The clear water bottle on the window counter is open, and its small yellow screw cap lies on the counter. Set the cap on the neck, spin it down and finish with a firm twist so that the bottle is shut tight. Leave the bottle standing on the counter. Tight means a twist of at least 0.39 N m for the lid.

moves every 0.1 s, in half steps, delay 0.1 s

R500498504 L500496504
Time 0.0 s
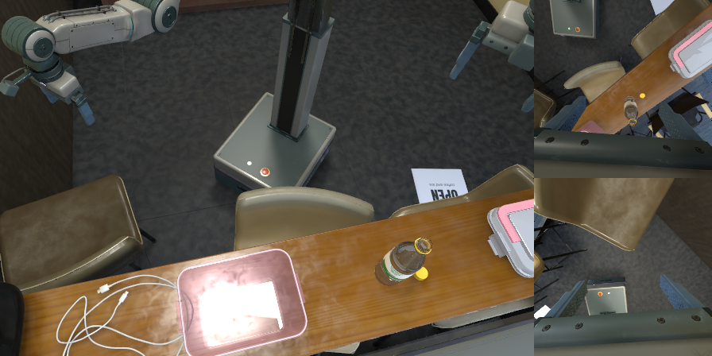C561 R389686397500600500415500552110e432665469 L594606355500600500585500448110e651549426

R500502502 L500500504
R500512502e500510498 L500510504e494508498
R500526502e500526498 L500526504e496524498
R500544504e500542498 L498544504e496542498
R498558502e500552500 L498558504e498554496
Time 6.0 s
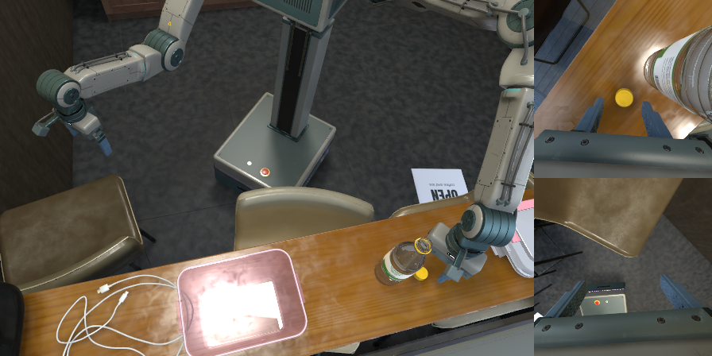C561 R389721397500600500415500552110e432700469 L602703309491599489425500566056e621598389

hold
hold
L498508502500500500492
L496522500500500500490
L494532498
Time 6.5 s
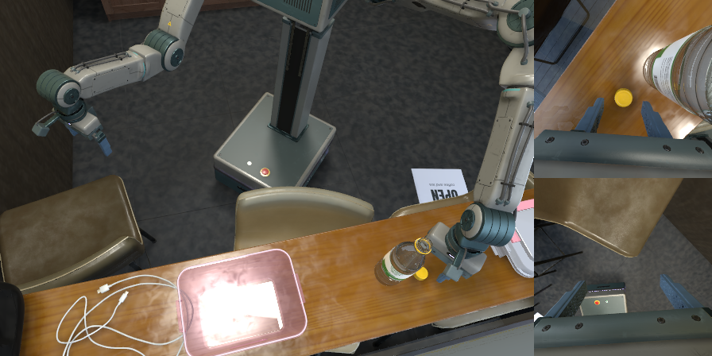C561 R389721397500600500415500552110e432700469 L602704309491599489425500566056e620599389

L492536498
L494530500
L496522502
L498510502
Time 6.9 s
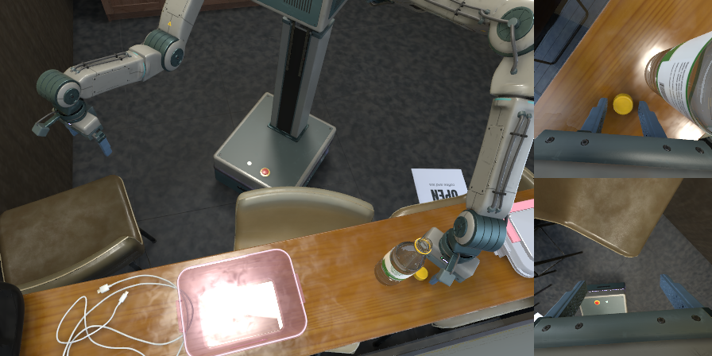C561 R389721397500600500415500552110e432700469 L601709308491599490425500566046e617601387

hold
hold
L500498504500500500460
L500498504500500500460
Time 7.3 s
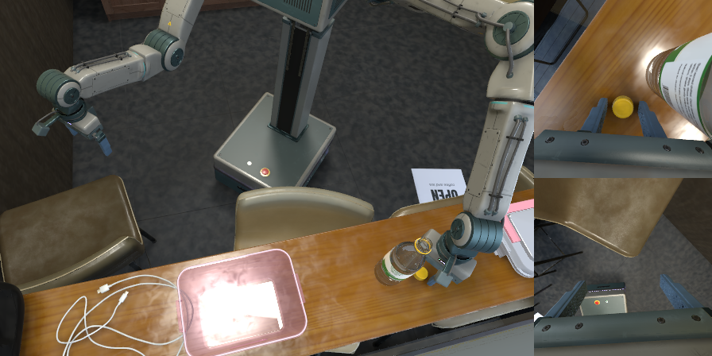C561 R389721397500600500415500552110e432700469 L601711308491599490425500566046e616602386

L500498504500500500460
hold
hold
L500498502498500500469
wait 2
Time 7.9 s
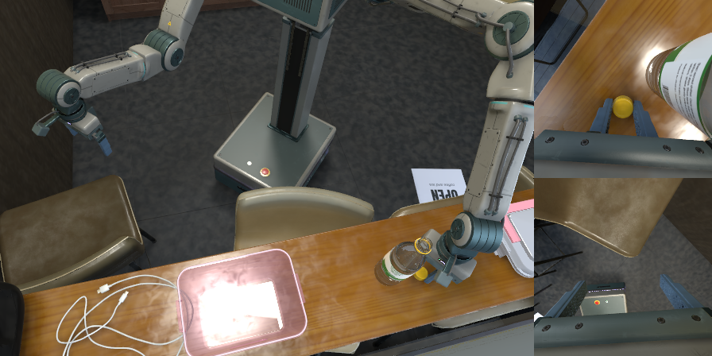C561 R389721397500600500415500552110e432700469 L601711308491599490425500566031e616602386

L498498502500500500500
hold
hold
hold
L500498504
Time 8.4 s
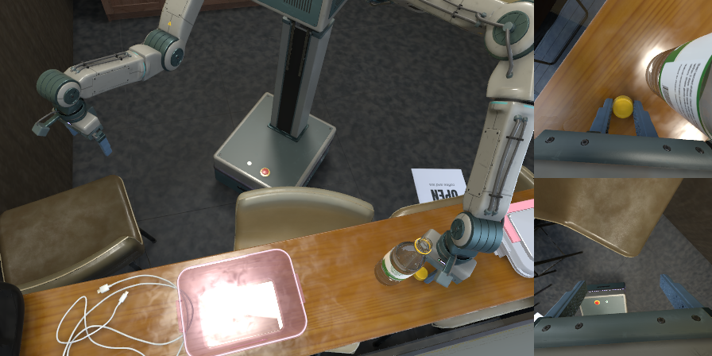C561 R389721397500600500415500552110e432700469 L601711308491599489425500566031e616602386

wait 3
L502474504500498500500
L504448504
L506410502500496500500
L508382504500494500500
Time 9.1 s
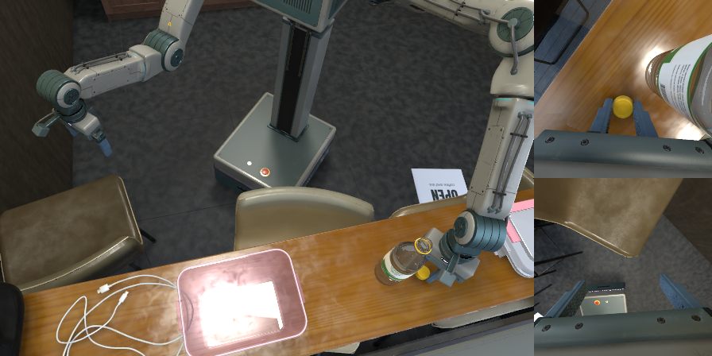C561 R389721397500600500415500552110e432700469 L601707308491599489424500566031e618600387

L508362506500494500500
L510352506500494500500
L510348504500494498500
L512346503500492498500
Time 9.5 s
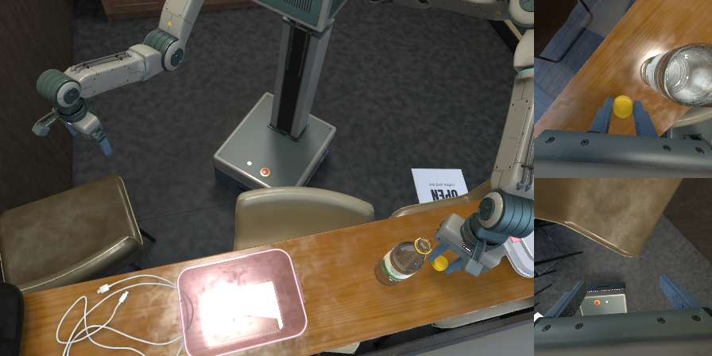C561 R389721397500600500415500552110e432700469 L603684308491599489422500563031e624591395

L510344504500492500500
L510344504500492500500
L502346504500492500500
L486352507500492500500
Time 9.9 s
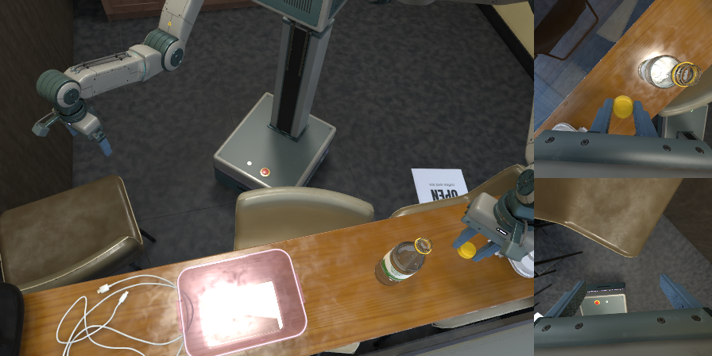C561 R389721397500600500415500552110e432700469 L604663307491599488420500560031e626585400

L448382508500492500500
L408418512500492500500
L388458511500492500500
L388488511500492500500
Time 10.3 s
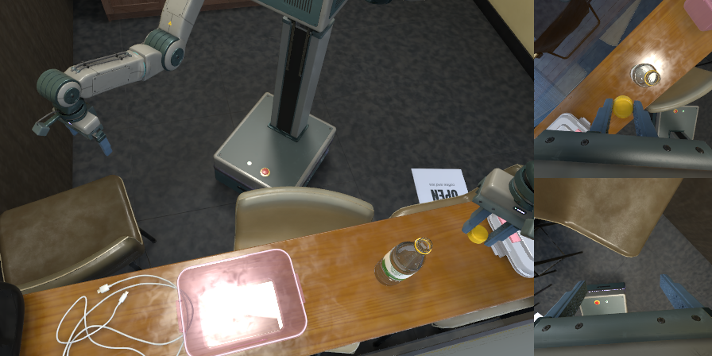C561 R389721397500600500415500552110e432699469 L596645308492599488417500556031e621576403

L414512510500494500500
L444528509500494500500
L472538507
L486538505
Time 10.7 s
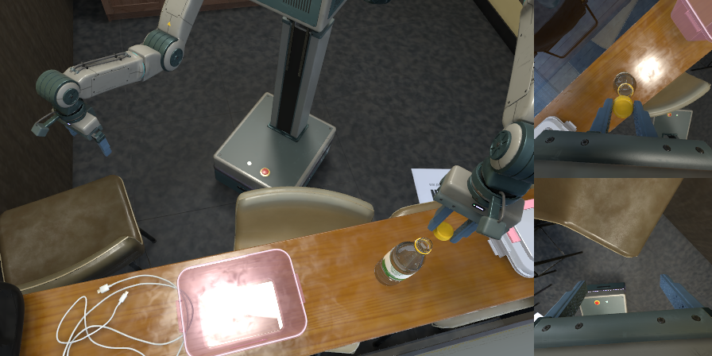C561 R388721397500600500415500552110e432700469 L583647309493599488415501553031e612572402

L494528504
hold
L496504504
hold
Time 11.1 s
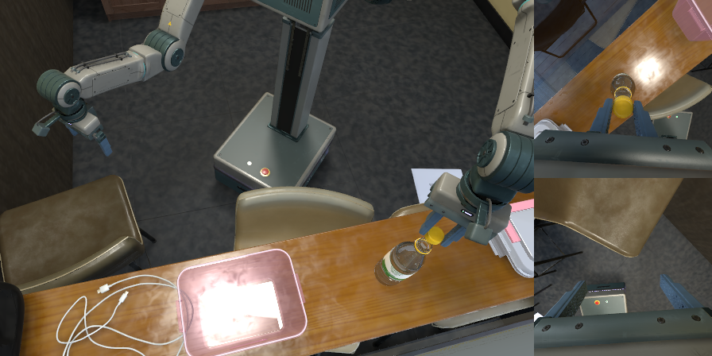C561 R389721397500600500415500552110e432700469 L582652309493599488415500553031e611573400

hold
hold
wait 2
L498508498
L496518492
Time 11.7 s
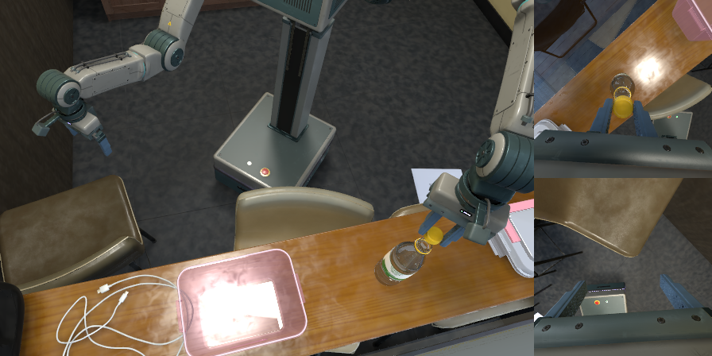C561 R389721397500600500415500552110e432700469 L582652309493599488415500553031e611573400

L496524492
L498524494
L498516500
hold
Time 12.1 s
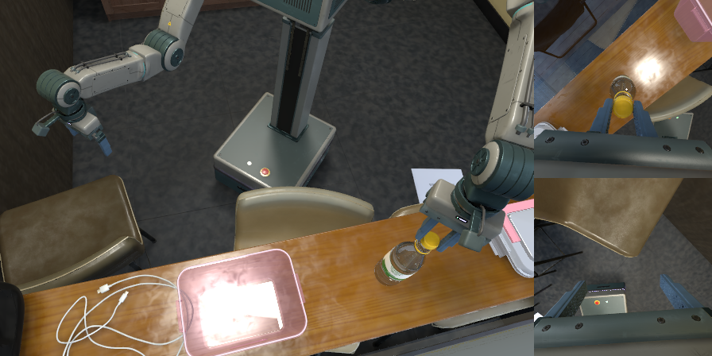C561 R389721397500600500415500552110e432700469 L581656308493599488415500553031e609574398

hold
hold
hold
hold
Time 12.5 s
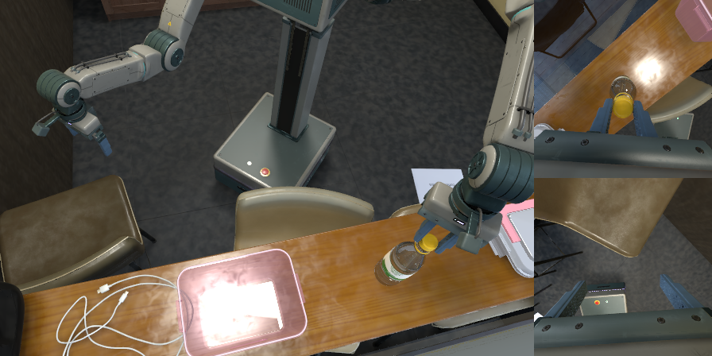C561 R389721397500600500415500552110e432700469 L581657308493599488415500553031e609575398

L500498502
L500500504
L500502504
L498506504
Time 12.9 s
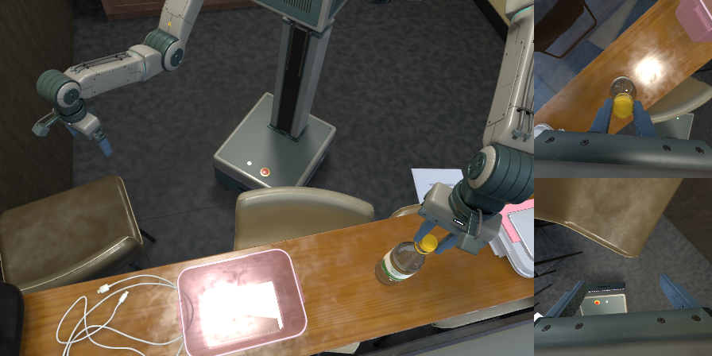C561 R389721397500600500415500552110e432700469 L581657307493599488415500553031e609575398

L498508504
L498510504
hold
L500512502
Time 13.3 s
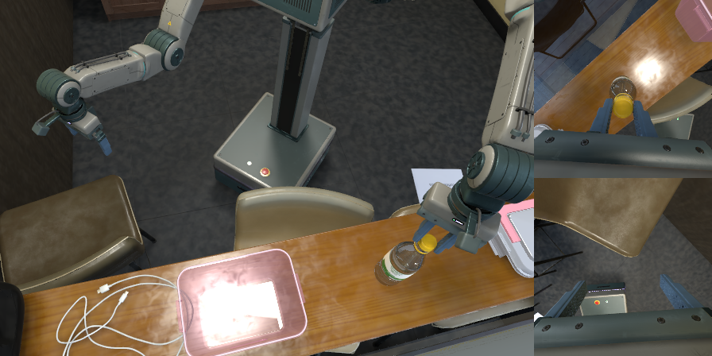C561 R389721398500600500415500552110e432699469 L581658308493599487415500552031e609575398

hold
hold
hold
L500498502
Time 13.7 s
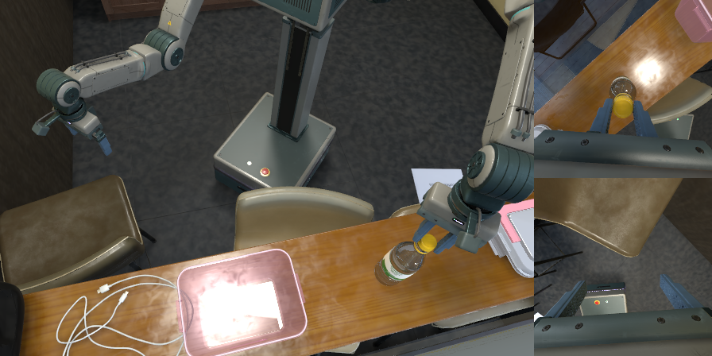C561 R389721398500600500415500552110e432699469 L581658308492599487415500552031e609575398

L500486502
L500474502
L500464504
L498468508
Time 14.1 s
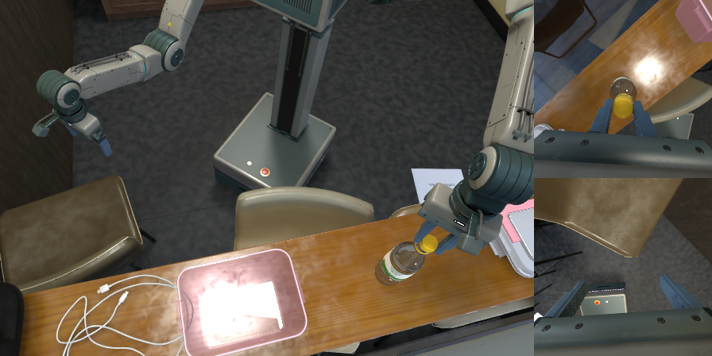C561 R389721397500600500415500552110e432700469 L581656307493599488415500553031e609574398

hold
hold
L500498502
L500500500
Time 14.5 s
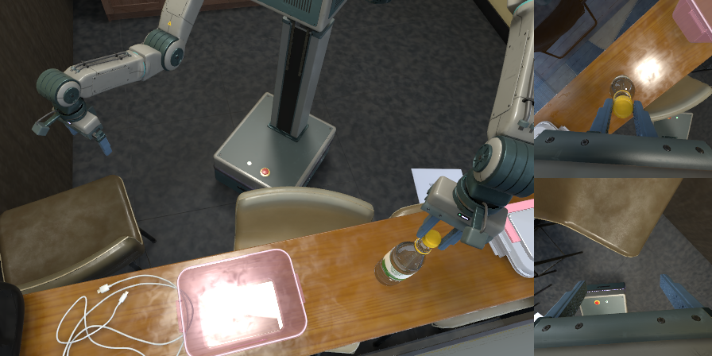C561 R389721397500600500415500552110e432700469 L581653308493599488415500553031e609573399

hold
hold
hold
hold
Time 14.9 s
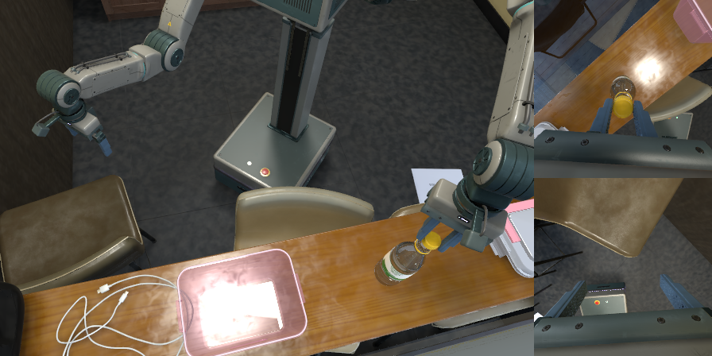C561 R389721397500600500415500552110e432700469 L581654307493599488415500553031e609574399

hold
L500506504
L498514504
L498518506
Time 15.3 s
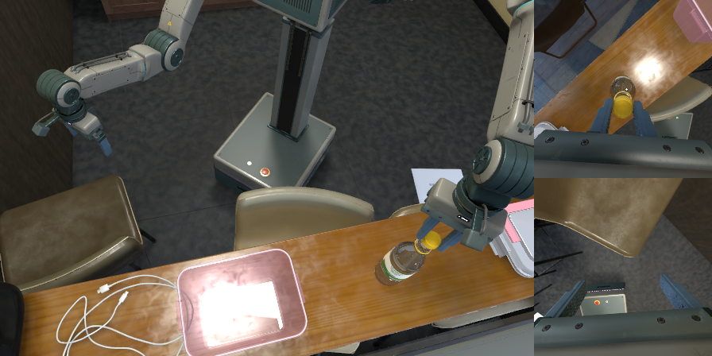C561 R389721397500600500415500552110e432700469 L581655308493599488415500553031e609574399

L498514506
L500508506
hold
hold
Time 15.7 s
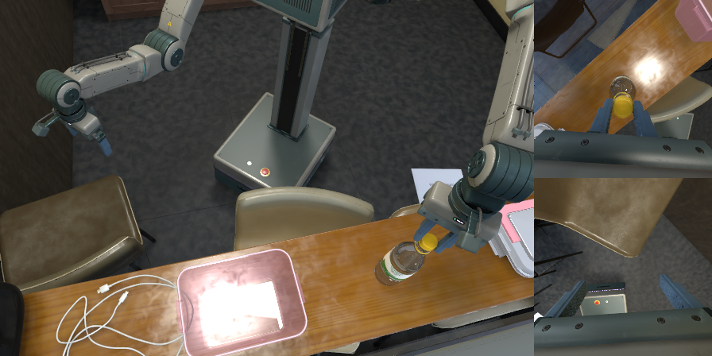C561 R389721397500600500415500552110e432700469 L581657308493599488415500553031e609574398

hold
L498498502
hold
L498502502
L498504504
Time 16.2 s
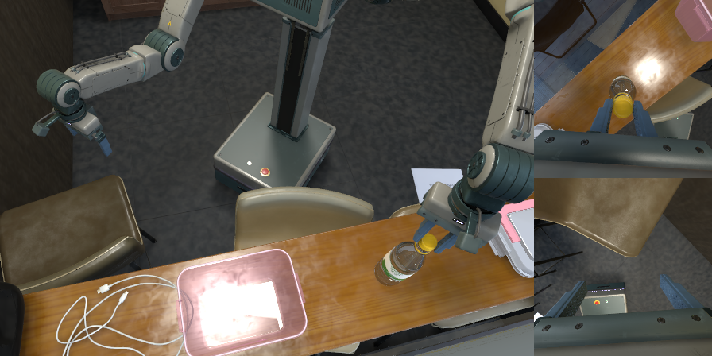C561 R389721397500600500415500552110e432700469 L581657308493599488415500553031e609575398

L500508504
L500510504
hold
hold
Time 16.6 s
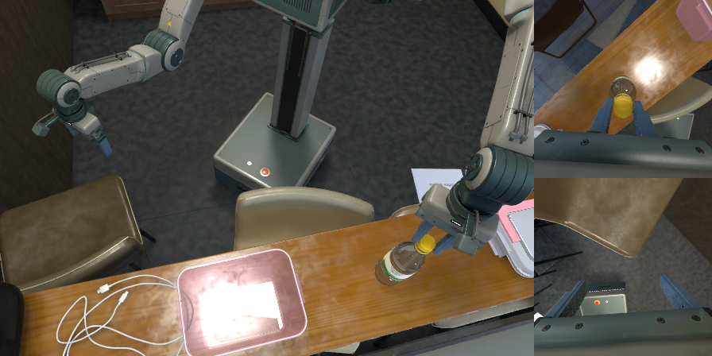C561 R389721397500600500415500552110e432700469 L581659308493599488415500553031e609575398

hold
L498498504
hold
hold
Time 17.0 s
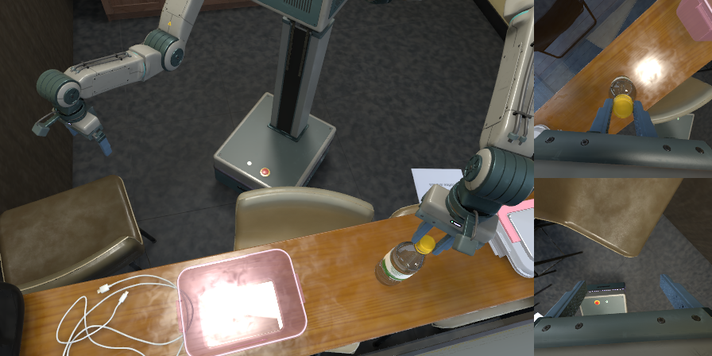C561 R389721397500600500415500552110e432700469 L581659308493599488415500553031e609575398

L500504502500524500500
L500508502500554500500
L500510502500588500500
L500510502500616500500
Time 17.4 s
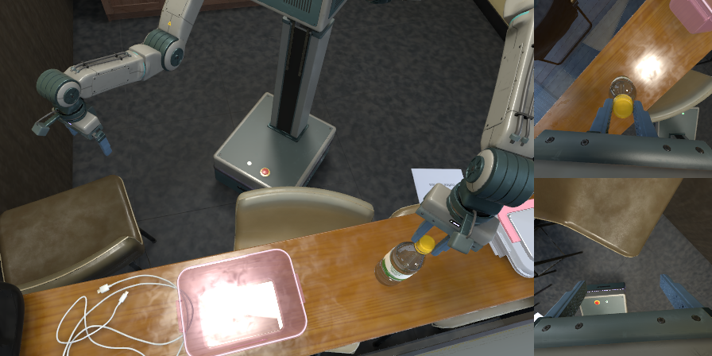C561 R389721398500600500415500552110e432699469 L581659308490599490428500570031e609576397

L500510502502632496500
L500510502504640494500
L500510502502642490500
L500510502499644486500
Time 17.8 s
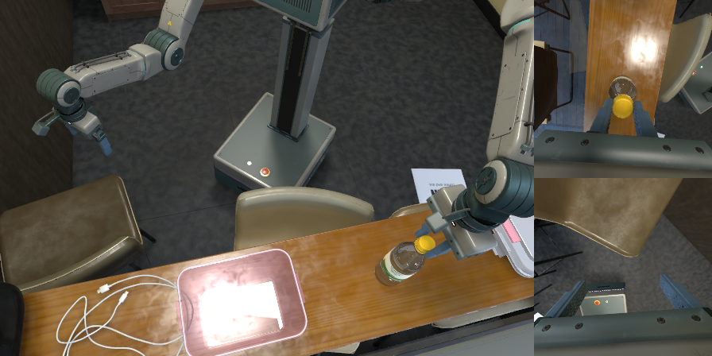C561 R389721398500600500415500552110e432699469 L581659308488599497482500598031e607578395

L500510502497644486500
L500510502495644486500
L502510502493644488500
L502510502492644490500
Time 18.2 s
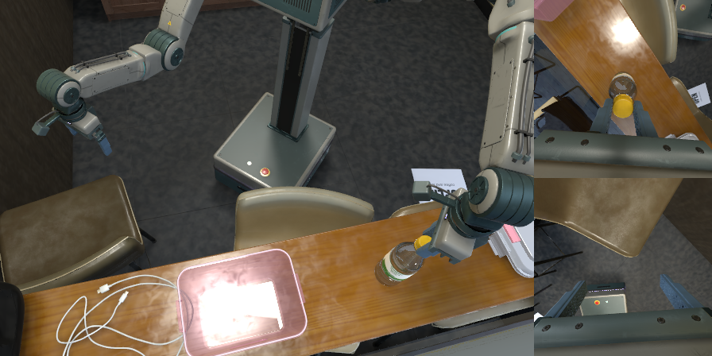C561 R389721398500600500415500552110e432699469 L581660308496600503564500577031e601579392

L502510502492644494500
L500510502492644496500
L500510500494644498500
L500510500496644498500
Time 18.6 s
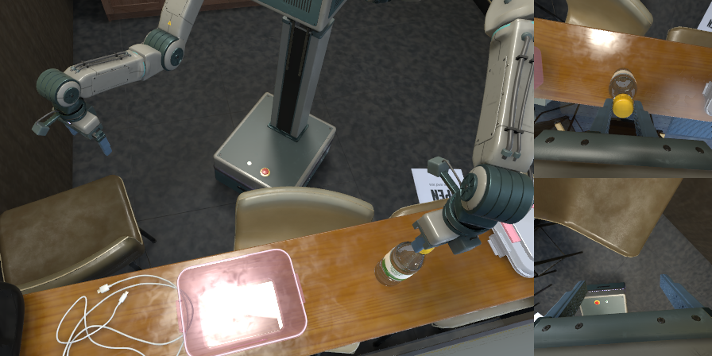C561 R389721398500600500415500552110e432699469 L581660308500600501598500520031e601578392

L500510500498646500500
L500510502500646500500
L500510502500644500500
L500510502500644500500
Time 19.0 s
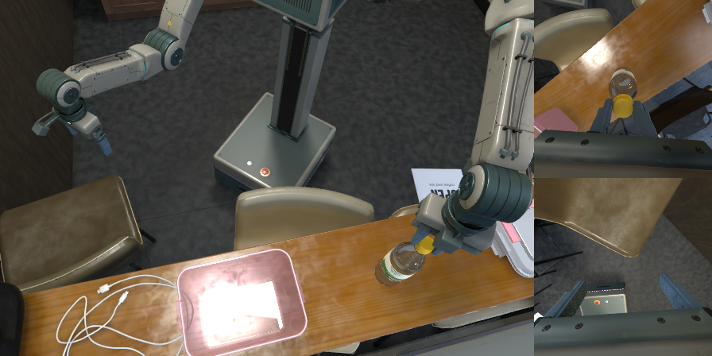C561 R389721398500600500415500552110e432699469 L581660308500600500579500438031e601578392

L500510502500644500500
L500510502500642500500
L500506504500628500500
L498502504500606500500
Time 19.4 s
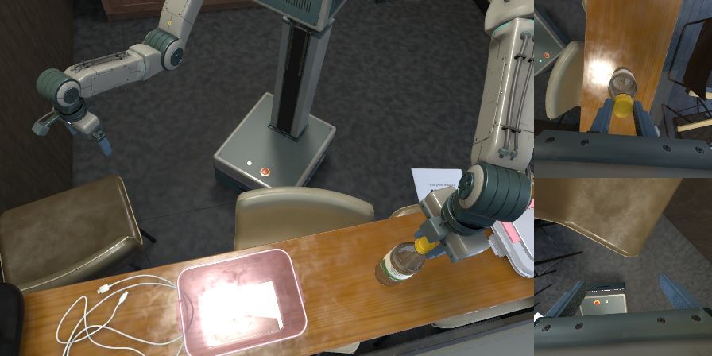C561 R389721398500600500415500552110e432699469 L581660308500600499523499403031e601578392

L498502504500572500500
hold
hold
hold
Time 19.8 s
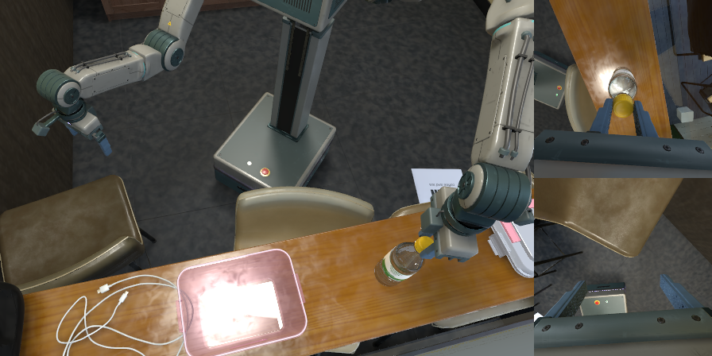C561 R389721397500600500415500552110e432700469 L581660308500600499485499401031e601578393

hold
hold
R512500493498504492486 L500474506502494500500
R525502483495506484500 L498442510502488500500
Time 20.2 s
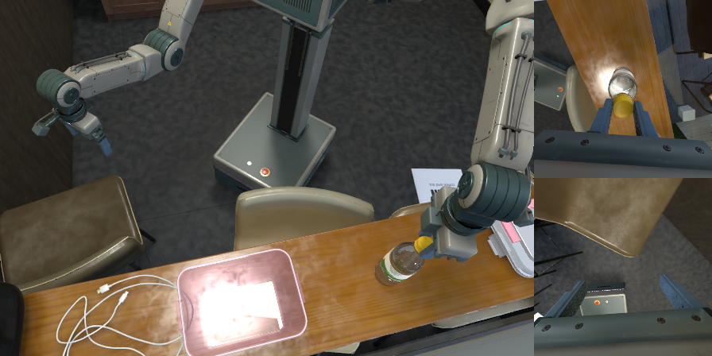C561 R389721397501600500415501552110e432699469 L581660308500600499484500401031e601577393

R545502472493510474500 L497398518500478500500
R557500467491514468500 L491364530498472500500
R570498463490518460500 L486342553492464500500
R580494458490522454500 L483344567484462497500
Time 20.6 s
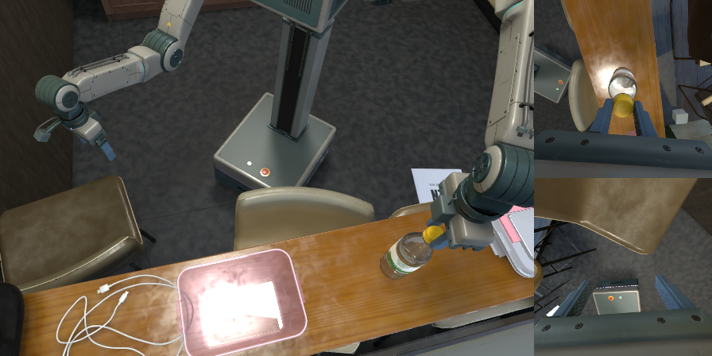C561 R397722391516599496420515558096e432698468 L580643311500600499498499400031e602570399

R586488456492522450500 L480382555468468493500
R588480456494522448500 L477432533452478492500
R586474458498522446500 L470480499440496495500
R586470460502522446500 L459506476434512497500
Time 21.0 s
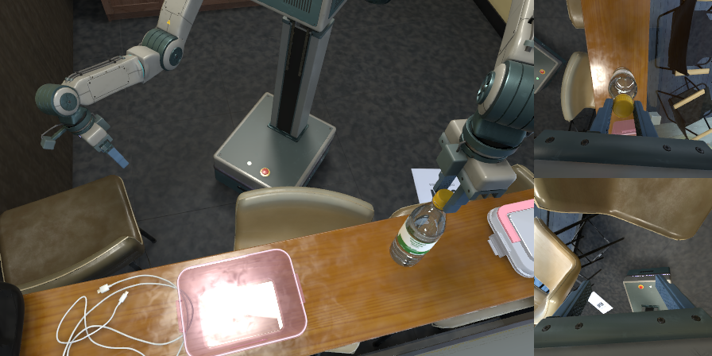C561 R409720385538592489432535565096e432696466 L578630317505598482512481402031e607561409

R584464462503520444500 L442518461434530501500
R583456466505520444500 L426520459436542503500
R577450471507520444500 L410518466440554507500
R575444475509518444500 L397514475444560509500
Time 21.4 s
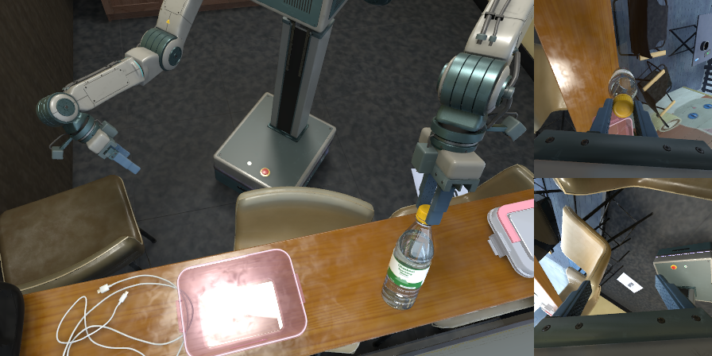C561 R422715378562577485453551572096e432693464 L569633310500586449498449414031e612559415

R571440477511516443500 L387514489449566512500
R569436479513514443500 L382514501453568514500
R565432479518512445500 L377516520457570516500
R561428481518512445500 L377516536461572518500
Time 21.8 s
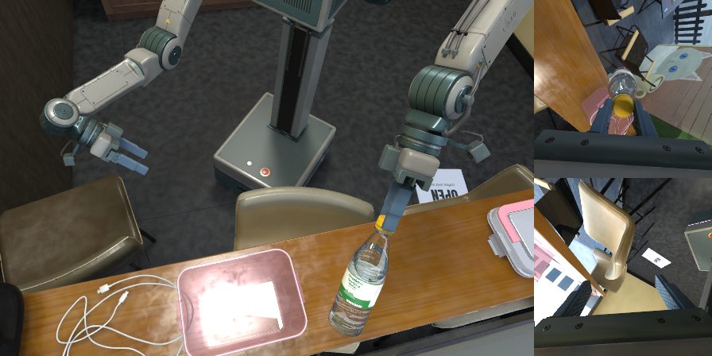C561 R435705374583554483479556580096e433690461 L550637308470567432474426439031e614561413

R555424484520510445500 L378516556467574520500
R551420486519508443500 L383518569471574521500
R548416488521504443500 L392518585475574523500
R544414490521502443500 L402516594479574523500
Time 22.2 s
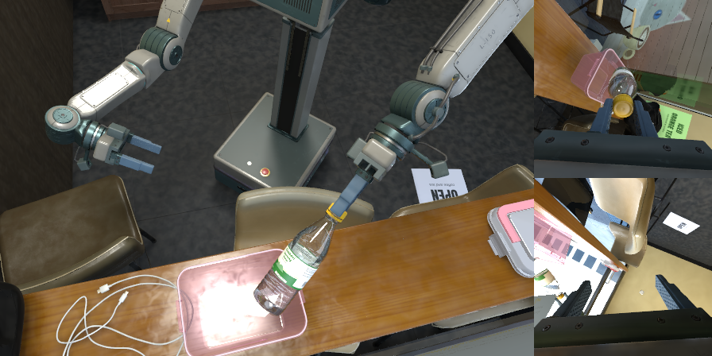C561 R442694371593532483498552586096e434689460 L533641315442553439463415461031e614564411

R540414490524500445500 L415518606483574523500
R538412490524498445500 L425520617485574523500
R536410492524496445500 L438522627489572523500
R536412494522494447500 L450522632491572522500
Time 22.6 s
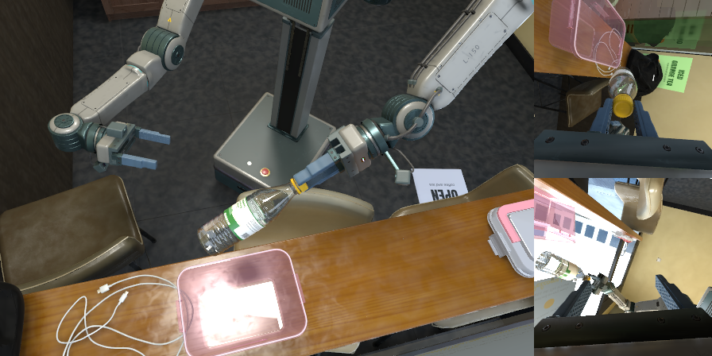C561 R449681368599504486512539591096e436687457 L519644332417542464462409483031e615567407

R538416494520494451500 L466520632493568522500
R540424494514494457500 L480518627497564522500
R540440496509494470500 L491514609499554520500
R540456498503496480500 L498510588501542516500
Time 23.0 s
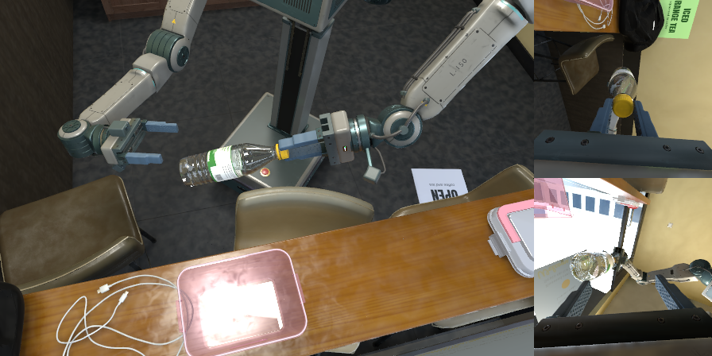C561 R455669366597480488517525595096e439687456 L513648352405532496468405499031e615571404

R528472501 L503504556501526512500
R516486503
L501498514
hold
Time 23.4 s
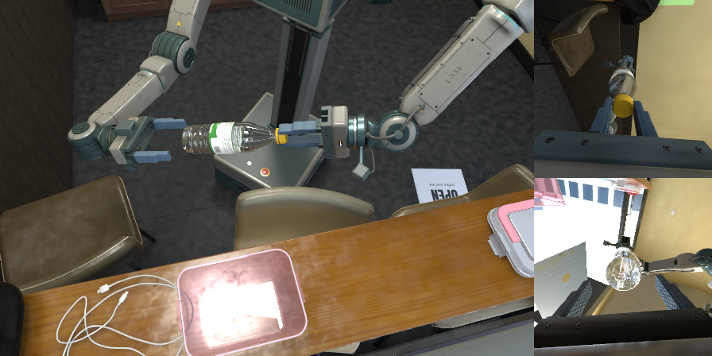C561 R459665366596474489517523596096e443688455 L513650360405528510472404503031e615574402

L500494504498500506500
L500494504
L500494504500500508500
R500496506
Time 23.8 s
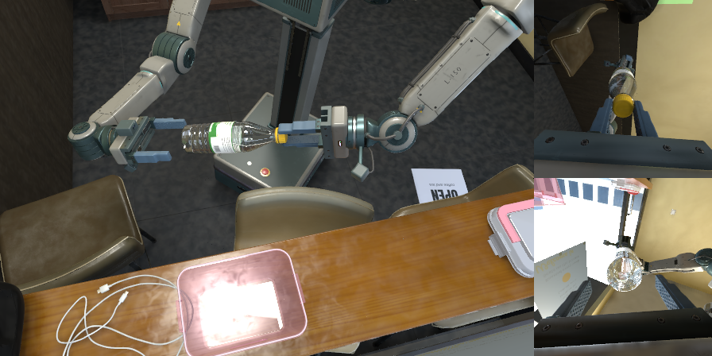C561 R459665366596474489517523596096e443688455 L513650360404527510473404503031e615574401

hold
hold
hold
hold
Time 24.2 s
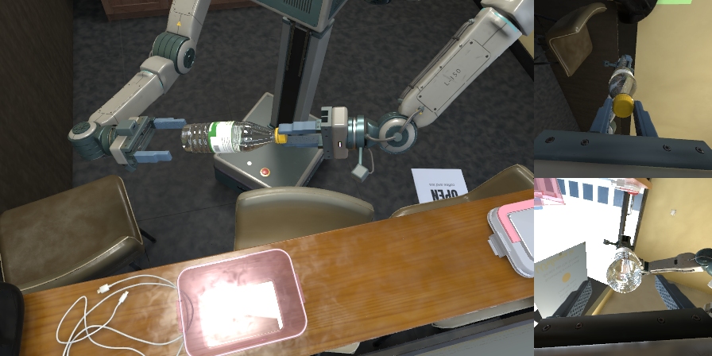C561 R459665366596474489517523596096e443688455 L513650360404526510474403503031e615574401

R500494506
R500494508
R500494510
hold
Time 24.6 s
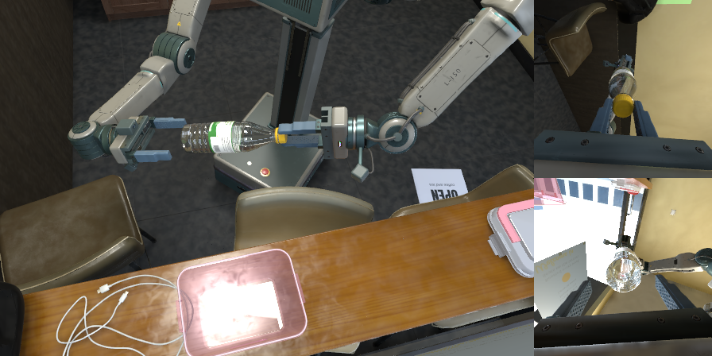C561 R459665366596474489517523596096e443688455 L513650360404526511474403503031e615574401

hold
hold
hold
R518494501500500498500
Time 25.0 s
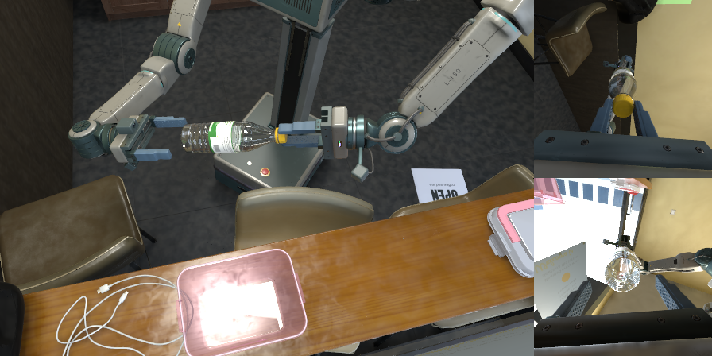C561 R459665367596474489517523596096e444689455 L513650360404526510474403503031e615574401

R536490498500500496494
R560486495
R570482495
R570480497
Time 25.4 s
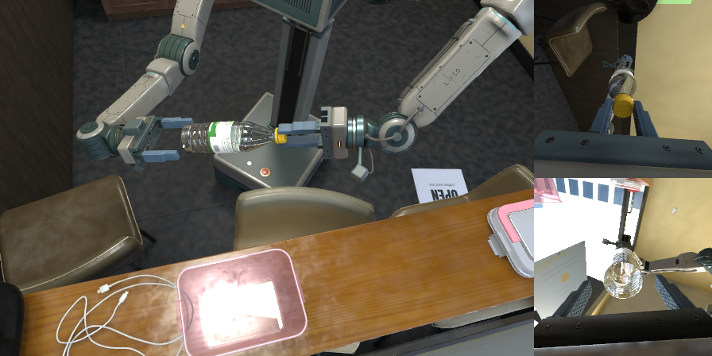C561 R465664366596473489517523596094e447690455 L513650360404526511474403503031e615574401

R558480499498500500494
R538484502
R520490503500500500494
hold
